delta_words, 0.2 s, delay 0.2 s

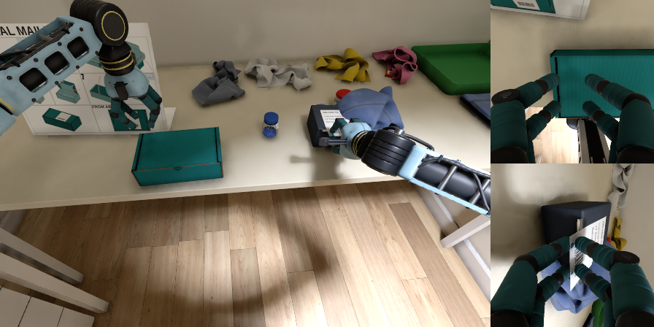R 253 446 473, 0 57 82, 0 -82 57, 0, tips 18 -6 132, 19 11 131, -19 10 131, -19 -6 132. L -252 385 466, 0 100 3, 99 0 11, 26, tips 18 21 131, 19 -21 131, -19 -21 131, -19 21 131. Base. Head 2 50. Camera 1305, 0 77 64, 100 0 0

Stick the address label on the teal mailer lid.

R down 1 tipaway 0 close 1t500515491i500477487m500477487r500522486 L right 0 open 1i500500500m500500500r500500500 B500500500
